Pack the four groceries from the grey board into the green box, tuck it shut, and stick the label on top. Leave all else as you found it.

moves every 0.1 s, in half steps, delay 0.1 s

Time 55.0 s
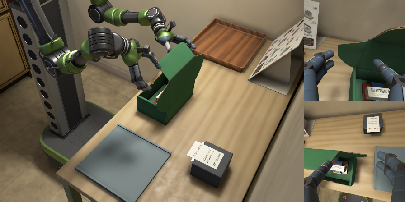C545 R502672452562578489464515408092t500445645i512554647m488555647e411684488 L541690518574532440440489420082t500549647i512450647m488450647e439693610

R520556500486468486500t500499500i500499500 L531476551525532520500
R517540506490478490500t500499500i500501500 L528476534525532520500
R508520506 L527478510525534520500
L527480485525534520500
R499500501 L527480465525534520500
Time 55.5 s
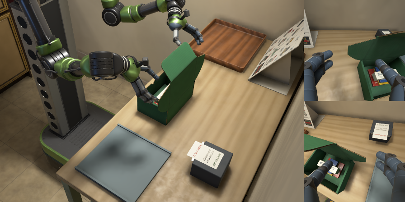C545 R505682451571571496486509401092t500445645i512554647m488554647e409685488 L548685527551554433424493436091t500554646i512446647m488446647e458692602

L523482460523530517500
L520484463518524516500
L513488476513516510500
L506492489
hold
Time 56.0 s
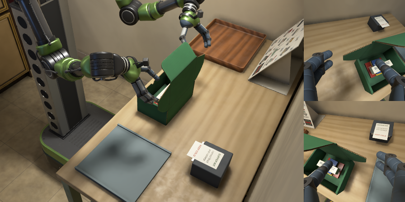C545 R505682451571571497486509401092t500445645i512554647m488554647e409685489 L553682519529569434413491452091t500554646i512446646m488446646e480684593

L497498500500502500500
hold
hold
hold
hold
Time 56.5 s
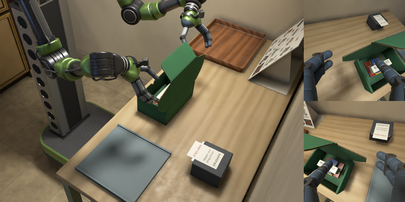C545 R505682451571571496486509401092t500445645i512554647m488554647e409685489 L553682519527570434412491454091t500554646i512446646m488446646e481683592

R508506500499500499500t500505500i500495500m500495500 L501508493t500496500i500505500m500505500
R517516500 L506516483
R527526499t500505500i500495500m500495500 L510526473i500505500m500505500
R531532500t500505500i500495500m500495500 L511530469t500496500i500505500m500505500
R535532504t500505500i500495500m500495500 L509532466t500496500i500505500m500505500
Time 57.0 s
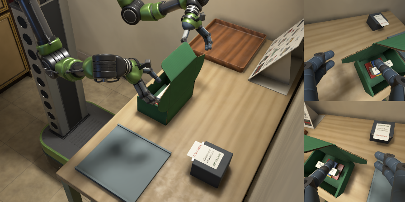C545 R508685451571570496486509401084t500449645i512550647m488549646e409685489 L554685516527570434412491454084t500551646i512450646m488450646e481683591

R535530510t500505500i500495500m500495500 L503530463i500505500m500505500
R532524513t500505500i500495500m500495500 L497524466t500496499i500505500m500505500
R524518513500502500500t500505500i500495500m500495500 L496518470500498500500t500496499i500505500m500505500
R513510510500506500500t500505500i500495500m500495500 L494510486500492500500t500495500i500505500m500505500
R500504508500514500500t500505500i500495500m500495500 L492504497500486500500t500495500i500505500m500505500
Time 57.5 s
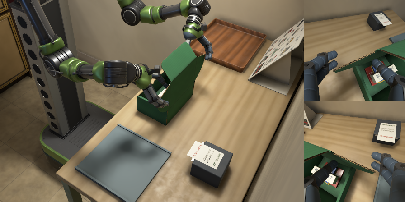C545 R516691452571571496486509401068t500457645i512542647m488542646e412684490 L555692508528570435412491453070t500545645i512458646m488458646e481682588

R490502507500522500500t500505500i500495500m500495500 L489502508500478500500t500495500i500505500m500505500
R483500508500528500500t500505500i500495500m500495500 L487500513500474500500t500495500i500505500m500505500
R483500511499532499500t500505500i500495500m500495500 L484500513500468500500t500495500i500505500m500501500
R482500513499536499500t500505500i500495500m500501500 L483500511500464500500t500495500i500505500m500499500
R483500514500536500500t500505500i500495500m500501500 L480500508499464499500t500495500i500505500
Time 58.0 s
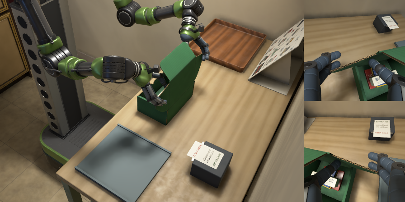C545 R515692453569571485470509405057t500463646i512536647m488536647e408687495 L553692509537571440421491440058t500538645i512464646m488463646e475685591

R484500516501534499500t500505500i500495500 L479498510499464499500t500495500i500505500
R486500517501534499500t500505500i500495500 L477500508500466500500t500495500i500505500
R486500520499532499500t500505500i500495500 L476500507500468500500t500495500i500505500
R486500523499526499500t500505500i500495500 L475500506500474500500t500495500i500505500
R486500525500520500500t500505500i500495500 L473502504500480500500t500495500i500505500
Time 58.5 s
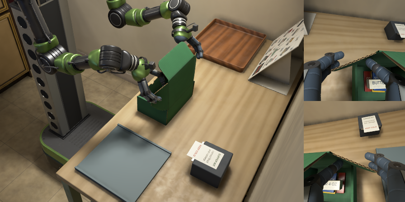C545 R511693457562570466445509417047t500469646i512529647m488538647e399691504 L549693511553571453441491420048t500531645i512472647m488461647e462690594

R487500527500514500500t500505500i500495500 L472500503500486500500t500495500i500505500
R489502528500510500500t500506500i500495500m500499500 L470500501t500495500i500505500m500501500
R491500528500504500500t500506500i500495500m500499500 L469500497t500495500i500505500m500501500
R494500531500500500500t500506500i500495500m500499500 L469500494t500495500i500505500m500501500
R497500531500496500500t500506500i500495500m500499500 L470502493500502500500t500495500i500505500m500501500
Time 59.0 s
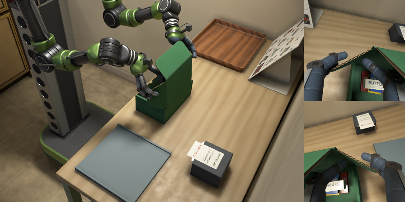C545 R509693462559570461438509422037t500477646i512522647m488541647e396692508 L543693511557571457448491415038t500524645i512479646m488458646e457691596

R500500528500494500500t500506500i500495500m500499500 L473502490500506500500t500495500i500505500m500501500
R501500527500492500500t500506500i500499500m500499500 L475502489500508500500t500495500i500501500m500501500
R503502525500490500500t500506500 L476502487500510500500t500495500i500501499
R504502524t500506500 L479502487t500495500
R506502523t500506500i500496499 L480500489t500495500i500504499
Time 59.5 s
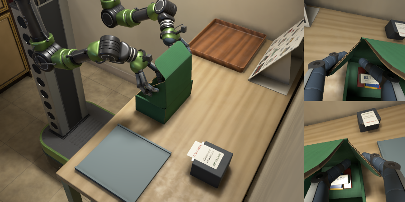C545 R509693467561570463441508419031t500485646i512524648m488541647e395692509 L539694509555571455444491417033t500517645i512476648m488458646e456692597

R507502521t500506500i500496499 L483500486t500495500i500504499
R508502517t500506500 L486500486t500495500i500504499
R506502511t500502499i500494498m500498500 L490502490t500495500
Rt500504497i500490497m500495500 L494502494t500495500i500504499
R501500504t500507495i500487496m500492499 Lt500495500i500504499
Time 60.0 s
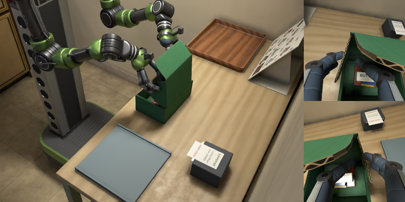C545 R511694471561570464443508419023t500493646i512526648m488541647e395692509 L535694507555571455443491418028t500510645i512472648m488458646e455692597

Rt500507496m500492499 Lt500498498i500507498m500504500
Rt500506497i500488497m500494499 Lt500495497i500510498m500507500
Rm500496500 Lt500493495i500513496m500509499
Rt500503500i500490498m500497500 Lt500494497i500512497
Ri500490498m500497500 L497498500t500495498i500512497m500506499
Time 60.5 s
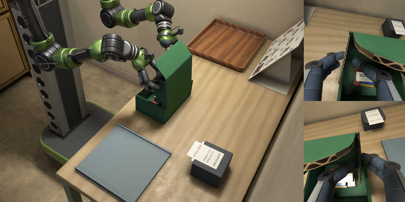C545 R511694471561570464443509419008t500501641i512520646m488532646e395692509 L535694506554571455443491418017t500503643i512475647m488463646e455692597

hold
Rt500503499i500489497m500497500 Lt500497500i500510498m500503500
Rt500504499i500488497 Lm500503500
Lt500498500i500510498
Rt500504499m500498500 Lt500497499m500503500
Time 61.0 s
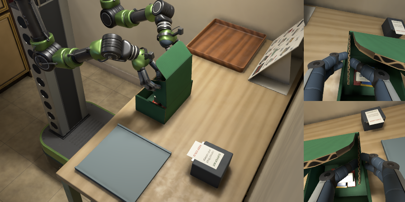C545 R511694471561570464443509419005t500502642i512519647m488528646e395692509 L535694506554571455443491418006t500497641i512479646m488470645e455692597

Ri500486496 Li500511497
R497502503499500499500t500504499m500498500 L496500501497500497500t500497499m500502500
R491506506496500493500t500504498i500485495 L491504506494500494500i500512497
R484510510494500486500 L486508511489500489500t500497499m500501500
R479516515492500480500 L479514515484500484500m500501500
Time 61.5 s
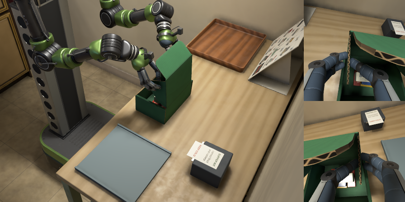C545 R510694471562569463442509419002t500503642i512520647m488526646e394692510 L535694507555569454444491418003t500496641i512479647m488473645e454692598

R474522520489500475500 L473520518480498480500t500496499i500512497
R473526521486502472500 L470524518479498476500m500501500
R473530521485504470500 L470528518477496474500i500513496m500501500
R473532518485504470500 L473532518476496476500i500514496m500502500
R473534518486504469500 L474534517476496476500t500496498
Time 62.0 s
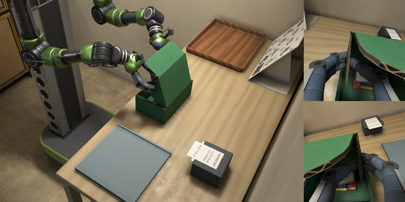C545 R505698475574551456443513419002t500504642i512519647m488525646e375693518 L530698510567551446443487419002t500495642i512479647m488474645e438693611

R474536517486504469500 L477536517476496476500
R476538513485504470500 L480538517476496476500
R479538510486504472500i500486496 L483536517477496477500
R482534507489504477500t500504498 L486532514483496480500
L491522508490496487500
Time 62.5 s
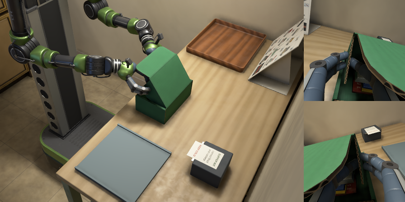C545 R501705477581530450444516419001t500503642i512518647m488525646e365692522 L526705513575530441443483419000t500495642i512481647m488475645e430692618

R494510503497502494500 Lt500495498i500513496m500501500
Ri500488496
R499502501
hold
hold
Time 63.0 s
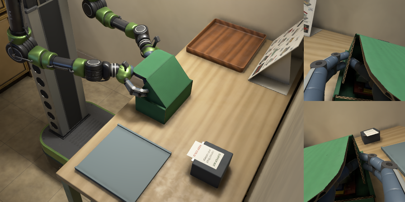C545 R500707478582524448443518419001t500503642i512517647m488525646e363692522 L525707514577524441444483419000t500495642i512481647m488475645e428692620

Lt500496498i500511497
Lt500498499i500505499
Rt500505498 Lt500501500i500499500m500499500
Lt500502500i500498500m500498500
Lt500504500i500497500m500497500
Lt500505500i500497499m500496500
Lt500518502i500492499m500490501
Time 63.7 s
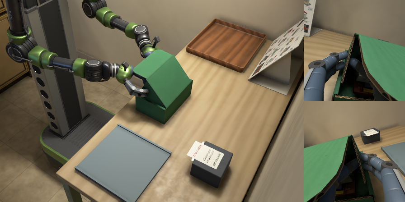C545 R499707478582524448443518419001t500504642i512517647m488525646e363692522 L525707514577524441444483419007t500498642i512477648m488472646e429692620

Lt500523503i500493499m500492501
Li500497500m500496501
Lt500512501i500503500m500502500
Li500506500m500505500
Lm500506500
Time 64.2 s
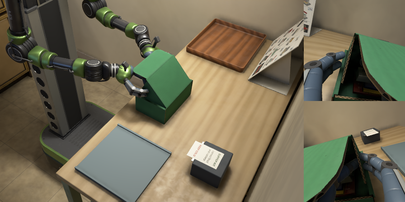C545 R499707478582524448443518419001t500504642i512517647m488525646e363692522 L525707514577524441444483419034t500521645i512474647m488466647e429692620

Lm500507500
Lm500507500
Li500501500m500507500
hold
Lm500505500
L496496510
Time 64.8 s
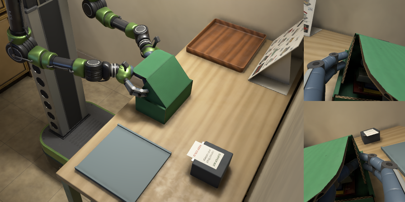C545 R499707478582524448443518419000t500504642i512517647m488525646e363692522 L525707514577524441444483419029t500523645i512478647m488475647e429692620

L491494523m500505499
L470488541m500505499
L452482556m500502499
L467484578504494507500m500499500
L504488595508488517500
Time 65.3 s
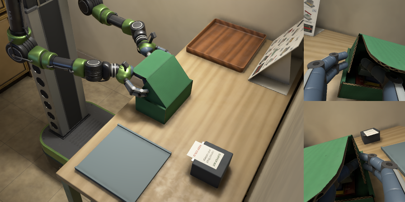C545 R499707478582524448443518419000t500504642i512517647m488525646e363691522 L520705522577524441444483419027t500523645i512478647m488480646e423690624

L538484595514486525500
L556478582517488534500
L555462552518494538500
L545448523517502542500
L534436500515508544500
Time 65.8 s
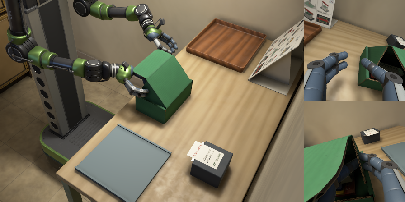C545 R499707478582524448443518419001t500504642i512517647m488525646e363692522 L529699539571550450454480414027t500523645i512478647m488478646e421691618

L530432490514512542500
L524436473514514542500
L520442455515514541500
L510458422515516538500
L499478394515516530500
